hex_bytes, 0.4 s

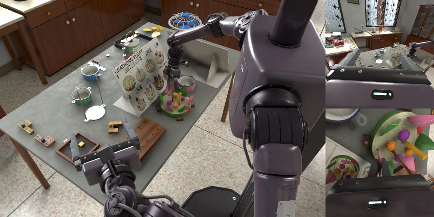R 44 949 1114, -16 92 -37, 43 -27 -86, 10. L -144 450 370, -41 7 91, 91 0 41, 110. Base. Camera 1041, 0 71 70, 100 0 0

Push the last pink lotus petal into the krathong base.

81E7E985C800800800FEE800800800800800800000800800800
